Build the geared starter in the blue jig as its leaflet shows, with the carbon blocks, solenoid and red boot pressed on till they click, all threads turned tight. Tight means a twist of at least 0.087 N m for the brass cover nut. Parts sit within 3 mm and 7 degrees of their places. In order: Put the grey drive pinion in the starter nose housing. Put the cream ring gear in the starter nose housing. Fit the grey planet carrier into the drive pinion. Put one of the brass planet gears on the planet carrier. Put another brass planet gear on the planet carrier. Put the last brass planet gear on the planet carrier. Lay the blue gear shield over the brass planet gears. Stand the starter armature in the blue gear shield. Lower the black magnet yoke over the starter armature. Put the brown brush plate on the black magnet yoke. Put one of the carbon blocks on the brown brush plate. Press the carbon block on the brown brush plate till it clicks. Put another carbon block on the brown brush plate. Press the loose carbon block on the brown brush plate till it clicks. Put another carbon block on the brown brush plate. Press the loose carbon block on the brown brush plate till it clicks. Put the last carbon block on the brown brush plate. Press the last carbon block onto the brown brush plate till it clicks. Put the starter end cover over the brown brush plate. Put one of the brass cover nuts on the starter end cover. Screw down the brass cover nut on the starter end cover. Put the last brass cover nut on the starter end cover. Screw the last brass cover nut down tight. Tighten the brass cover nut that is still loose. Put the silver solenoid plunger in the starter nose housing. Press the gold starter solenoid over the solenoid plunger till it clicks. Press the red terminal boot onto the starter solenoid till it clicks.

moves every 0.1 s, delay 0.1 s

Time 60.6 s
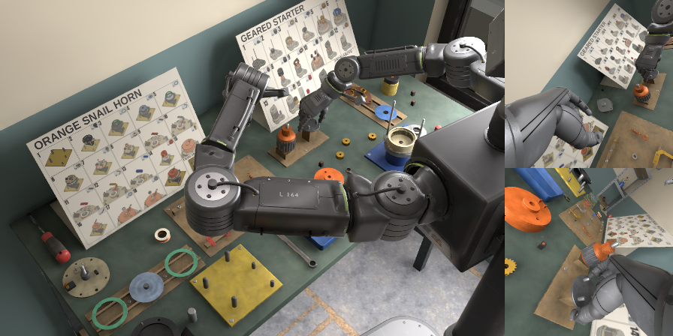C548 R541773540490598518415500448037t513504605i513572606m505537563r492534556l482533550e628703519 L496720491500600500526500403019t513483604i513438605m506464562r492466555l482467550e485681395

Rt500502500i500496500
Rt500502500i500501500
Rt500498500i500501500
Rt500506500i500493500m500500499r500500499l500500499
Rt501515499i501484498m500500497r500500497l500500498
Rt501521498i502478497
Rm500500497l501500498
Rt501522497i502478496m500500497r500500498l501500498
Rt501523497r500500498
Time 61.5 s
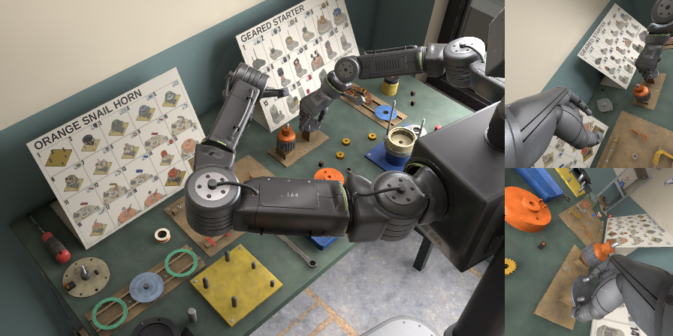C548 R541773540490598518415500448033t513507605i513569605m505537560r492534553l482533548e628703519 L495720491500600500526500403019t513483604i513438605m506464562r492466555l482467550e485681395

Rm500500497r500500498l500500498
Rt501522497r500500498l500500498
hold
R502491500m500500498r500500498l500500498
R502477500
R502459500
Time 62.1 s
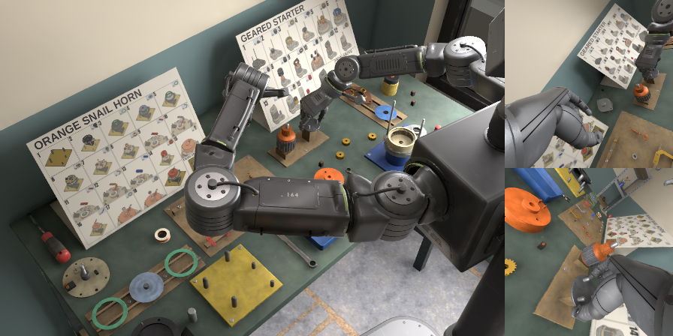C548 R541771540490598518415500448033t513507605i513569605m505537555r492534549l482533544e629702519 L495720492500600500526500403019t513483604i513438605m506464562r492466555l482467550e485681395

R502444499m500501498r500501498l500501499e509466508
R502434499e509459507
R502429499e507457506
R508430496
R518434492r499501499l500501499
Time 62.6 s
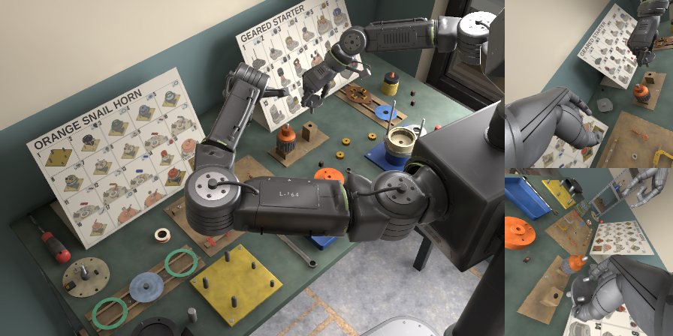C548 R542745540489598518414500448033t513507605i513569605m505538553r492535548l482534543e634685523 L496720491500600500526500403019t513483604i513438605m506464562r492466555l482467550e485681395

R534448487
R550466482e553473504
R562483478
R567493475499500499500
R568498474
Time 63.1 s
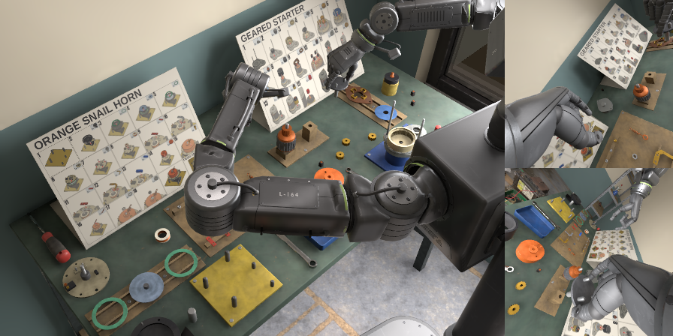C548 R558731534489598519414500448033t513507605i513569605m505538553r491535547l482535543e650675524 L496720491500600500526500403019t513483604i513438605m506464562r492466555l482467550e485681395

R568499474e564497489
R568501474499500499500e565499484
R568501474e565503479
R565509475e562510476
R559522477e553516476
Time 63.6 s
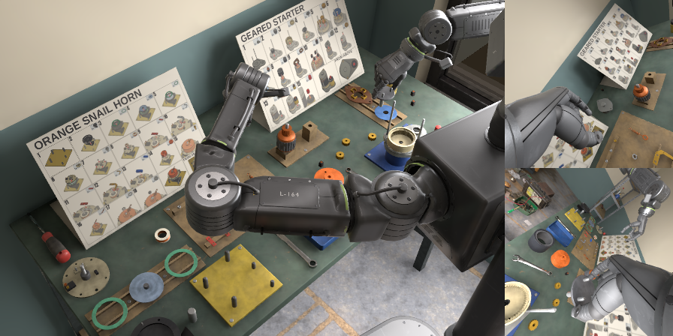C548 R590731522489598519414500449033t513507605i513569605m505538553r491535547l482535542e685674517 L496720492500600500526500403019t513483604i513438605m506464562r492466555l482467550e485681395

R545539482499500499500
R527555489
R512558494
R504551497500500499500
R502535498
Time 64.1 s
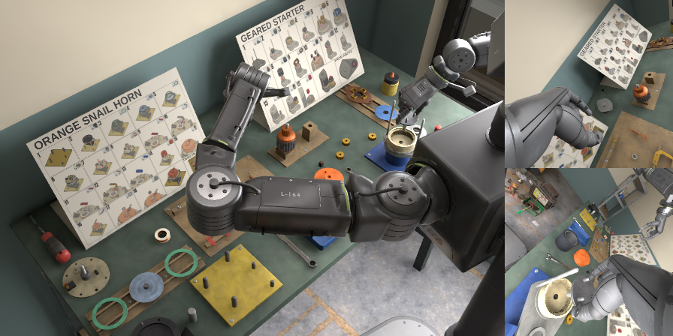C548 R601749518490598518414501449033t513507605i513569605m505538553r491535547l482535542e694682513 L496720492500600500526500403019t513483604i513438605m506464562r492466555l482467550e485681395

R501518498
hold
hold
hold
hold
hold
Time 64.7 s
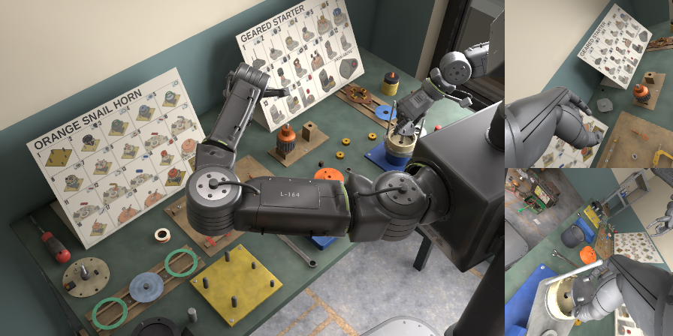C548 R601756518490598518414501449033t513507605i513569605m505538553r491535547l482535542e692685514 L496720492500600500526500403019t513483604i513438605m506464562r492466555l482467550e485681395

hold
R500499499
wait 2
R500501498e496496502
R500503498501499500500e497498502
R500505498e497500502
R500506499e497503502
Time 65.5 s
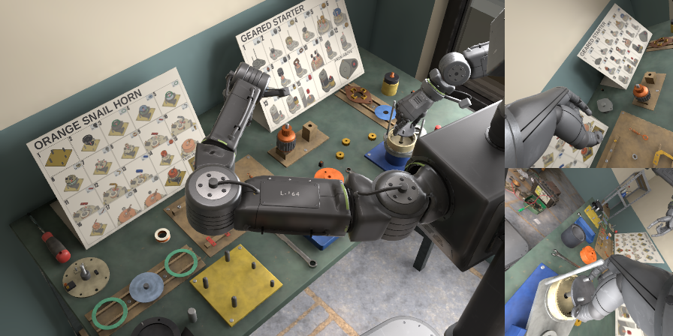C548 R601757518490598519414501448033t513507605i513569605m505538553r491535547l482535542e691684515 L496720492500600500526500403019t513483604i513438605m506464562r492466555l482467550e485681395

R500506499e496503502
R501506499e496502502
R501505499
hold
hold
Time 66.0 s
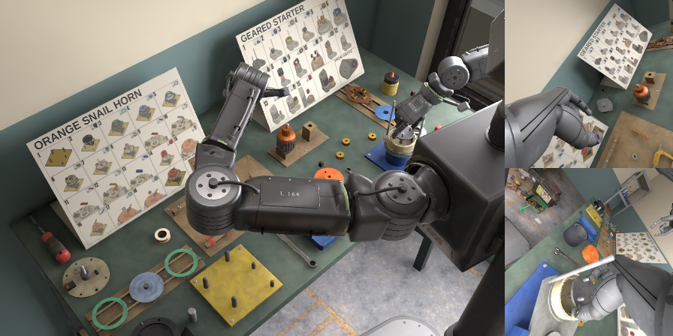C548 R601760518490598519415502448033t513507605i513569605m505538553r491535547l482535542e691685515 L496720492500600500526500403019t513483604i513438605m506464562r492466555l482467550e485681395

hold
R500502499500500501500
R500505499
R501505499
hold
hold
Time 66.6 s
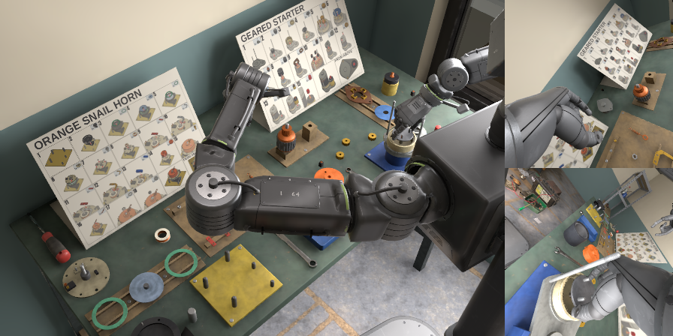C548 R601761518490598519415501448034t513507605i513569605m505538553r491535547l482535542e690686515 L496720492500600500526500403019t513483604i513438605m506464562r492466555l482467550e485681395

hold
Rt500517498i501483497r500501500
Rt500506500i500494500r500501500
Rt500499500i500501500r500499500
Rt500499500i500502500r500499500
Rt500498500i500502500
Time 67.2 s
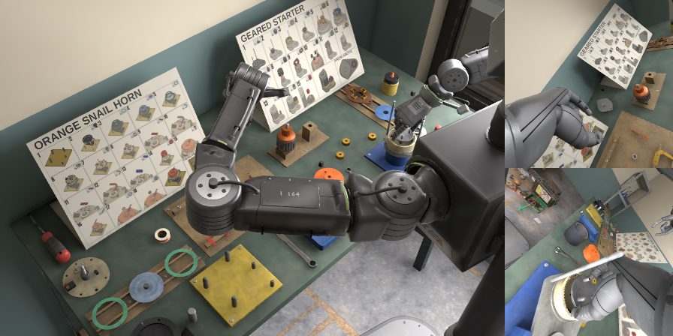C548 R601762518489598519415501448036t513505605i512570606m505538553r491535547l482535542e690686515 L496720492500600500526500403019t513483604i513438605m506464562r492466555l482467550e485681395

Rt500498500i500502500
Rt500494500i500508500m500499503r500500501l500499502
R500500499t500496500m500500505r500499505l500499504
Rm500500505l500499503
Rm500500505l501499505
